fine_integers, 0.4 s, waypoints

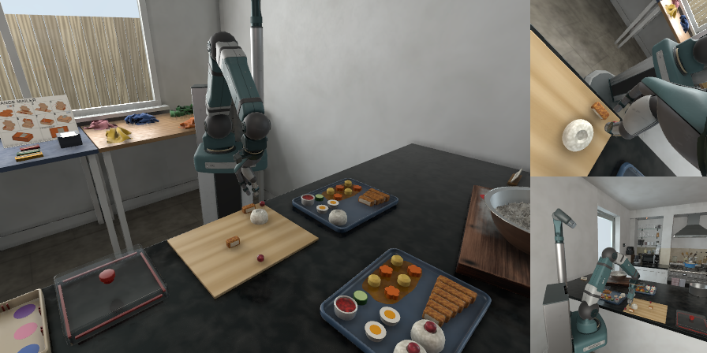R 444 132 79, 14 27 -95, -78 -56 -28, 15, tips 15 26 125, 15 68 126, 7 43 74. Base. Camera 1297 139 523, -91 4 -42, 5 100 -1
44416,13246,7853,-25344,12628,-124,1475,1519,2570,12466,1497,6767,12574,665,4324,7383,0,0,0

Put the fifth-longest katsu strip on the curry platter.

44405,12454,7834,-25234,13806,-328,1433,1509,2587,12433,1479,6771,12574,661,4326,7395,6,1,6
